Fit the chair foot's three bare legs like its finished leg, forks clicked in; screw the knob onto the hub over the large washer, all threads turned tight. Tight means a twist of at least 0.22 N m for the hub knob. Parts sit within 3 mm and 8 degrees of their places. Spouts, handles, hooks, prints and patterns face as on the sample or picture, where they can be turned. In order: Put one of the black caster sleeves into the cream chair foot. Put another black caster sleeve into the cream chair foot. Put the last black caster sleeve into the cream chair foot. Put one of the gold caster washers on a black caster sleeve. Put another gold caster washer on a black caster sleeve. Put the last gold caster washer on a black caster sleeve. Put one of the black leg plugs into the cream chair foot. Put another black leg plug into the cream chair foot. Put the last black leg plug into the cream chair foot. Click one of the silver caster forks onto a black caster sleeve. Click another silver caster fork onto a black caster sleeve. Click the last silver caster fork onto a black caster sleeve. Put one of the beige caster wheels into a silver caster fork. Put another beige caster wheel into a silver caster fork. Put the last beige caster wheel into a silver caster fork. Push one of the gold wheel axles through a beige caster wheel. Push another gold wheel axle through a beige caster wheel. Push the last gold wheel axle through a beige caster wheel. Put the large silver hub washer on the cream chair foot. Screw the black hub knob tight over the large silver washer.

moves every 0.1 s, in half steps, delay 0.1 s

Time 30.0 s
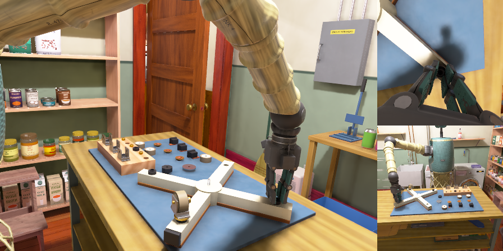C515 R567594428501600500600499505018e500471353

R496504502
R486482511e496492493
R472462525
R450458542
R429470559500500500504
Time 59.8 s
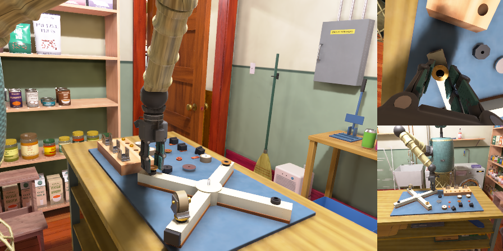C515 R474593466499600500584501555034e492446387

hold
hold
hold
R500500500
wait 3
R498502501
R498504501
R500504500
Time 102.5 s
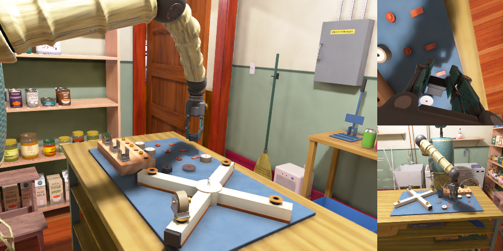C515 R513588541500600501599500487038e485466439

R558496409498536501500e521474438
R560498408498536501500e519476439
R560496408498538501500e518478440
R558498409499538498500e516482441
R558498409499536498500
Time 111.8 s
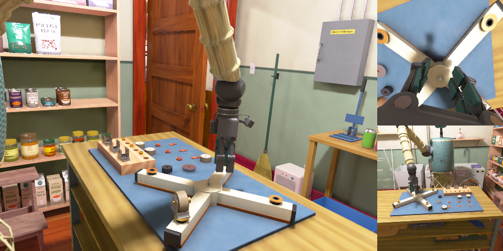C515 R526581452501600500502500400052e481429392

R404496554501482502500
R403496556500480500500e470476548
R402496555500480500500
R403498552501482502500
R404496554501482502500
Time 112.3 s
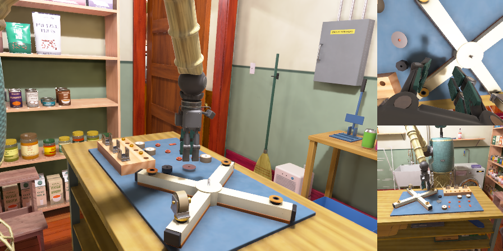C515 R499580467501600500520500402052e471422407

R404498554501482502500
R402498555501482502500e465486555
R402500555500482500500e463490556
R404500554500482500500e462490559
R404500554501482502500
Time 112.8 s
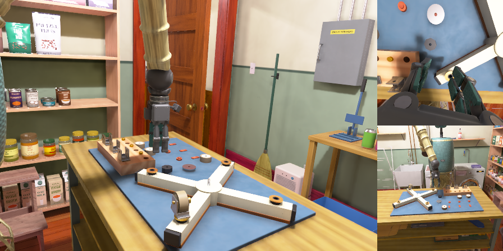C515 R473580481501600500536499407052e460418424

R404502554501482502500
R406508553501482502500
R413512549501482502500
R433522537500486500500e470514553
R456534524500492500500e482522549
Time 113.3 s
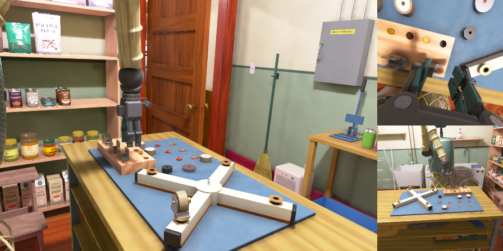C515 R447582495500600500552499414052e447418442

R479540512501496502500
R495542504
R500532500
R499520498
R500508500
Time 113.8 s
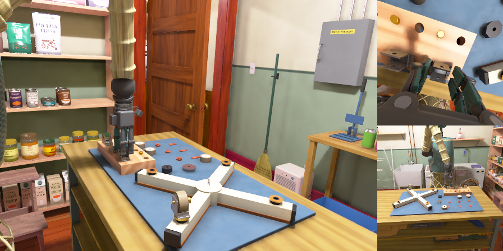C515 R443592497500600499554500416052e447424451

R500502500
hold
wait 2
R500502500
R500506500
R498508501
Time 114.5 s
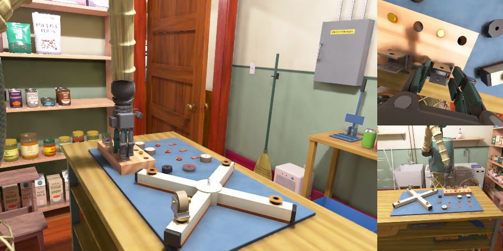C515 R443594497500600500554500416052e446425451

R498506501
R500504500
hold
hold
R500500500500500500460
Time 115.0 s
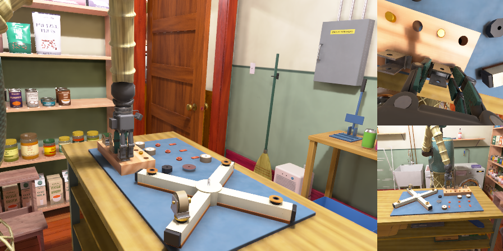C515 R443595498500600500554500416052e446425452

R498500501500500500460
R498500501500500500460
R499500498500500500464
hold
hold
hold
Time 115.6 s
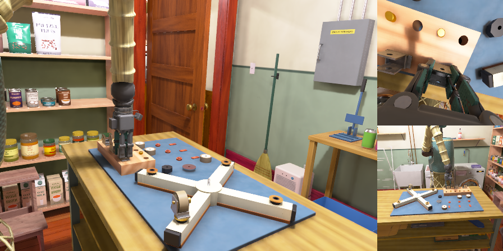C515 R443595497500600500554500416035e446425452

R500488500
R500474500
R500456500
R498444501
R500442500
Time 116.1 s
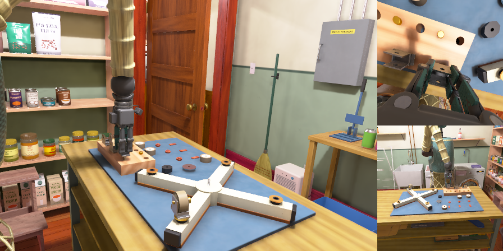C515 R443586497500600500554500416035e446420446

R505448496e508472452
R514458487500504500500e514478451
R527468473500506500500
R543478457500508500500
R560482444500510500500
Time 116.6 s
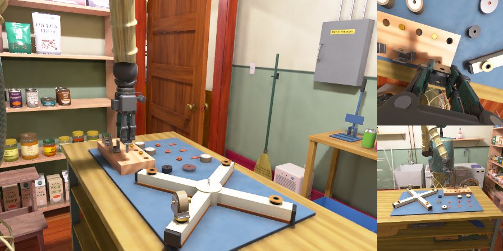C515 R449576492500600500550500414035e449413432

R569488435500512500500
R572496429500512500500e535496434
R569504433500512500500e535502440
R565510437499512498500e531506454
R551518450499510498500e523508473
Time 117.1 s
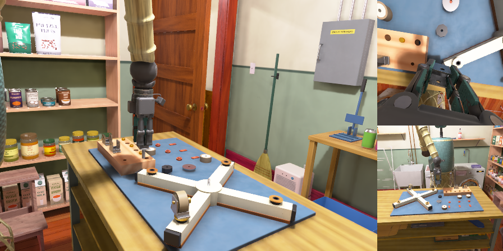C515 R468575474500600501540501408035e459413415

R534520465499506498500e515510490
R520516481499504498500e510510502
R508512494e504506507
Re499504507
hold
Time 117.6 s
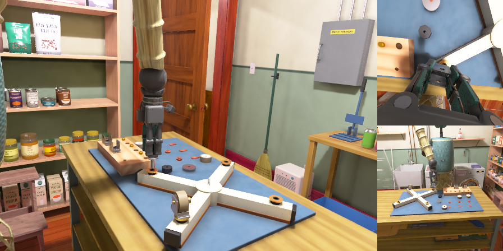C515 R474580469500600501537500407035e462415414

hold
hold
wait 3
R498500501
R498504501
R498506501
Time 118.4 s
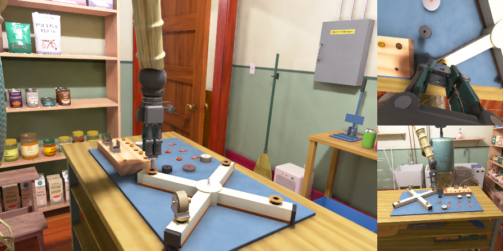C515 R473580469501600501537500407035e462415415

R498506501
R500506500
R499508498
R497508499
R498506501
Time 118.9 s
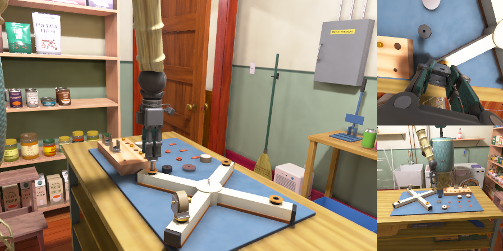C515 R473582469501600501537500407035e462416417

hold
R500500500
hold
hold
R498512501
R498524501
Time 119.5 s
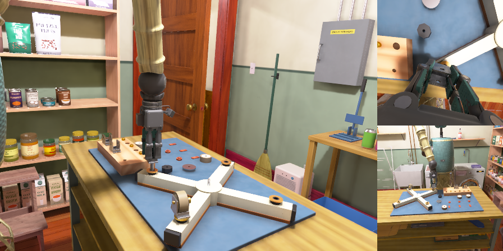C515 R473584469500600501537500407035e462417418

R500532500
R500532500
R500526500
R500520500
R498520501
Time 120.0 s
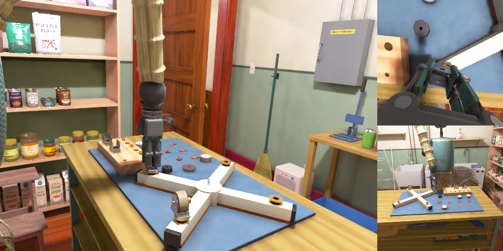C515 R473590469500600500537500407035e464421424

R497524499
R497526499
hold
hold
R499518498
R497508499
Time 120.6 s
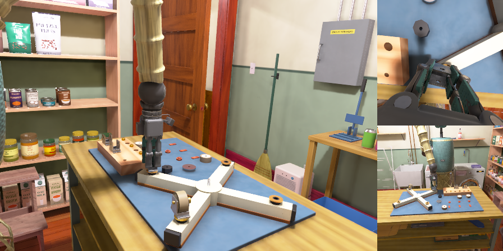C515 R473590469501600500537500407035e463421424

R497500499
R497492499
hold
hold
R498494501
R500500500500500500512
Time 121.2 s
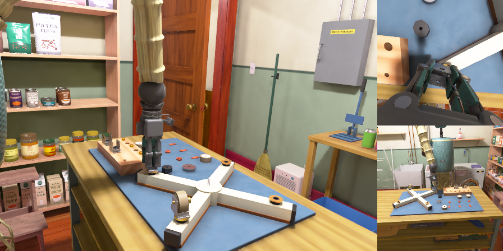C515 R473590469501600500537500407035e463421425

hold
hold
hold
hold
R498500501
hold
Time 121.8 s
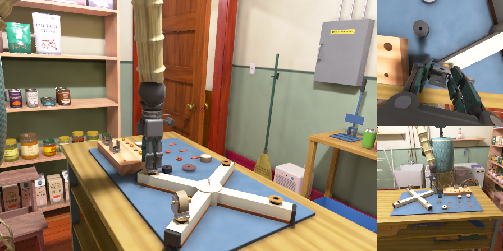C515 R473590469501600500537500407047e463421425

hold
hold
R500486500
R498472501
R494454505e497476457
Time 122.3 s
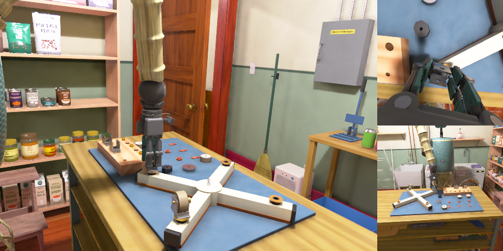C515 R473587469501600501537500407047e462419422

R486444513e491472455
R472450534500498500500e481476485
R456466555499496503503e473484518
R444480572498494501500e468494544
R437490580500494500500
